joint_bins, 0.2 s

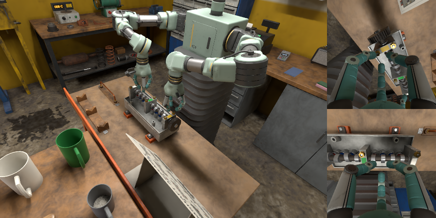R joints 93 28 -99 115 -122 100 -4, 427 -89 219, 0 -1 -100, -49 -87 1, 28, tips 0 -22 147, 19 11 147, -19 11 147. L joints 100 35 -108 122 -116 89 62, 407 134 219, 0 0 -100, 100 4 0, 28, tips 0 22 147, 19 -11 147, -19 -11 147. Torso joints 498. Base. Camera 885 609 780, -50 -57 -65, -77 63 5

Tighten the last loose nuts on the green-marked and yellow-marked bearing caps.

135 120 119 122 138 116 55 50 128 128 128 128 128 128 128 128 128 119 130 139 130 120 142 206 50 128 128 128 128 128 128 128 128 128 128 128 128 128
